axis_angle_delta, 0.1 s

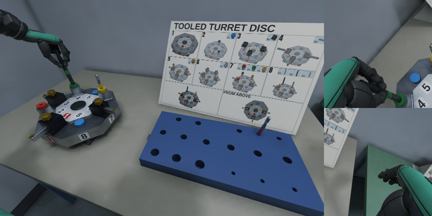R 373 -400 306, 0 1 -100, 90 -43 0, 96, tips 15 -12 123, 21 106 124, 4 106 125, -13 107 122, -28 104 102. L 544 574 189, 8 2 -100, -96 27 -7, 5, tips 15 -36 124, 24 -52 125, 7 -60 125, -10 -43 56, -22 -42 51. Base. Head 17 32. Camera 152 27 388, 72 25 -64, 29 -96 -4

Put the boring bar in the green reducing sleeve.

right position: 0.0 0.0 0.0
left position: 0.0 0.0 -0.5; gripper: 0.0; thumb: 0.0 -1.4 -0.5; index: -0.1 0.2 -0.1; middle: -0.1 1.2 -0.5; ring: 0.0 0.1 0.0; little: 0.0 0.0 0.0
base: 0.0 0.0 0.0
